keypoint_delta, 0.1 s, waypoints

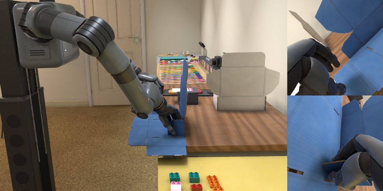R 110 447 1135, 37 92 -15, 42 -2 91, 0, tips 15 36 123, 24 50 122, 6 51 123, -13 52 119. L 43 374 1468, 29 95 -6, -92 30 27, 36, tips 16 -21 124, 26 -73 125, 6 -73 125, -15 -73 121. Base. Camera 1247, -1 25 97, 100 4 0

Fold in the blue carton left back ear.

R502516498496501499496502499t504515495i500496498m500498499r500502501 L543502513498500486479503465t500499500i500501500m500500500r500501500 B500500500
